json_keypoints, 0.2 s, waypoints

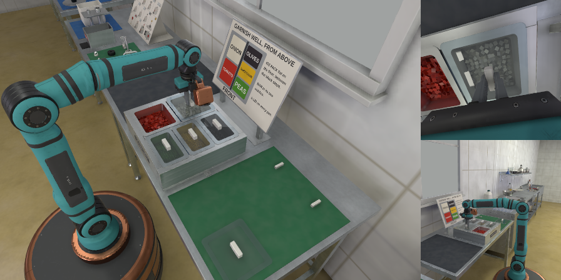R 559 260 125, 0 0 -100, 95 30 0, 15. Base. Camera 430 -716 887, 15 68 -72, 98 -22 0
{"arm": {"points": [559.3, 260.1, 245.1, 542.2, 254.4, 125.1, 575.8, 264.9, 125.0]}, "base": [0.0, 0.0, 0.000]}

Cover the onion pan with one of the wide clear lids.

{"arm": {"points": [559.0, 260.0, 241.1, 548.8, 256.4, 121.2, 568.7, 262.6, 121.1]}, "base": [0.3, 0.1, 0.001]}
